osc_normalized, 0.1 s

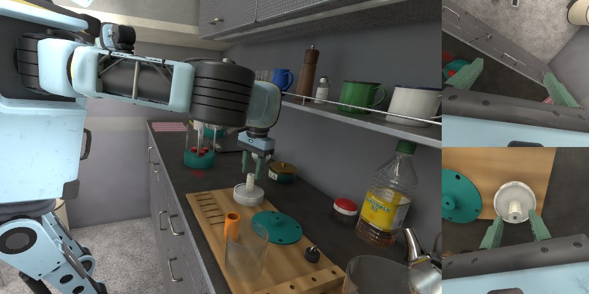R 482 -392 103, 1 1 -100, 4 100 1, 46. L 309 179 288, 0 0 -100, 0 100 0, 110. Base. Camera -44 -810 402, 64 70 -32, 75 -66 8

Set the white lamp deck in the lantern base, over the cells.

[-0.001, 0.000, -0.029, 0.000, 0.000, 0.000, 0.17, 0.000, 0.000, 0.000, 0.000, 0.000, 0.000, -1.00, 0.000, 0.000, 0.000]
